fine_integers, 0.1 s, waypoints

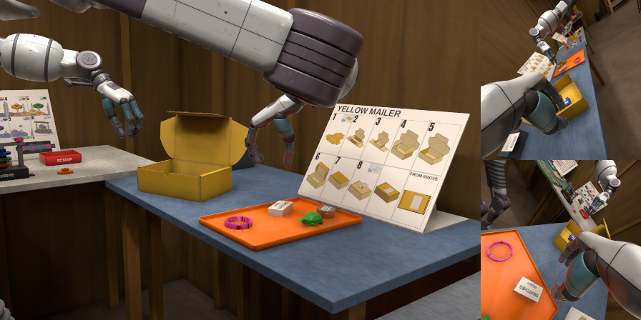R 617 -332 143, 19 2 -98, -10 99 0, 60, tips 21 18 153, 30 98 155, 6 99 155. L 619 195 174, 12 -17 -98, -1 98 -17, 20, tips 21 -38 153, 30 -78 154, 6 -78 154. Base. Camera -427 -907 362, 83 53 -19, 54 -84 0
61706,-33164,14260,-1552,29425,89,6031,2110,1783,15344,2978,9826,15474,550,9881,15479,61866,19461,17398,-286,30152,-2640,1998,2119,-3766,15325,2971,-7784,15448,610,-7825,15442,0,0,0

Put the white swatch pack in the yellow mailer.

61556,-36873,12779,-1832,29681,35,6016,2131,1798,15347,2975,9846,15476,553,9886,15475,61903,19500,17456,-350,30156,-2638,2010,2111,-3771,15370,2969,-7805,15453,611,-7845,15451,6,10,0
